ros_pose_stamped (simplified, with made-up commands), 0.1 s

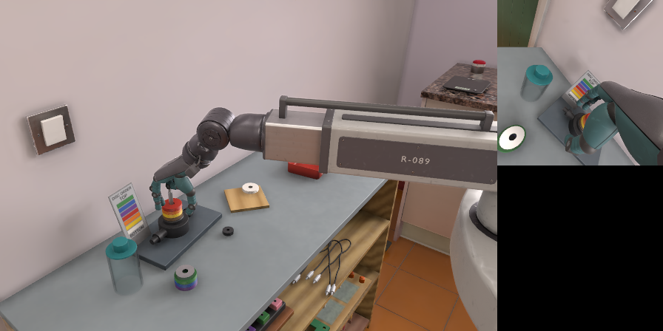R 725 37 1007, 0 0 -100, 100 -5 0, 59, tips 15 10 122, 23 85 123, 6 85 123, -8 32 78, -18 32 70. Base. Camera 328 713 1535, 27 -83 -48, -95 -31 -1
pose: {position: {x: 0.7253, y: 0.0370, z: 1.0074}, orientation: {x: -0.724, y: -0.690, z: 0.003, w: 0.000}}
gripper: {position: 0.0593}
thumb: {thumb_x: 0.0151, thumb_y: 0.0104, thumb_z: 0.1219}
index: {index_x: 0.0234, index_y: 0.0845, index_z: 0.1231}
middle: {middle_x: 0.0061, middle_y: 0.0851, middle_z: 0.1228}
ring: {ring_x: -0.0084, ring_y: 0.0319, ring_z: 0.0780}
little: {little_x: -0.0181, little_y: 0.0324, little_z: 0.0701}
base: {forward: 0.0000, left: 0.0000, turn_left: 0.000}

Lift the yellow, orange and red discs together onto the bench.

pose: {position: {x: 0.7511, y: 0.0007, z: 1.0397}, orientation: {x: -0.724, y: -0.690, z: 0.003, w: -0.002}}
gripper: {position: 0.0598}
thumb: {thumb_x: 0.0152, thumb_y: 0.0100, thumb_z: 0.1219}
index: {index_x: 0.0235, index_y: 0.0846, index_z: 0.1231}
middle: {middle_x: 0.0060, middle_y: 0.0852, middle_z: 0.1227}
ring: {ring_x: -0.0084, ring_y: 0.0318, ring_z: 0.0775}
little: {little_x: -0.0177, little_y: 0.0327, little_z: 0.0708}
base: {forward: 0.0001, left: 0.0001, turn_left: 0.000}
